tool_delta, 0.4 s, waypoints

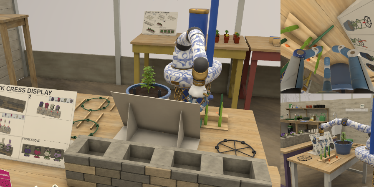R 289 640 1313, 0 99 11, -100 0 -3, 33, tips 0 -24 146, 21 12 147, -21 12 147. Base. Camera 769, 0 39 92, 100 0 0

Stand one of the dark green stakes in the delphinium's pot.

R515480561505499539500t500500500i500500500m500500500
